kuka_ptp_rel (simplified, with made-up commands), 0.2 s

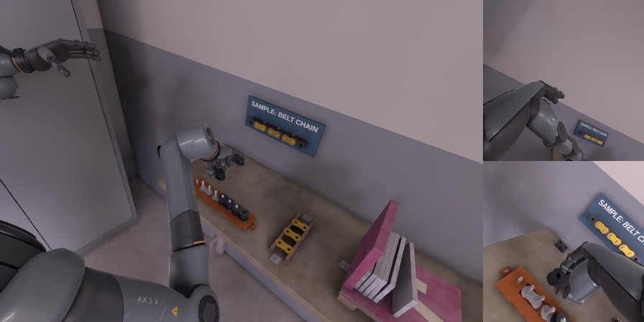R joints 13 37 -10 117 15 -85 41, 582 -315 96, 8 -2 -100, 96 -28 8, 15, tips 17 29 123, 25 61 124, 6 61 124, -13 42 57. L joints 46 73 -47 97 8 27 139, 628 126 365, -3 -98 -19, -92 10 -39, 96, tips 17 13 122, 29 -106 123, 6 -107 125, -18 -107 121. Torso joints 648. Base. Camera 33 -461 568, 80 10 -60, 20 -97 10

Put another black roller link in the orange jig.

R: PTP_REL {A1 0.77, A2 -1.19, A3 -0.57, A4 0.40, A5 -1.32, A6 -6.95, A7 6.13}
R: GRIP(0.6)
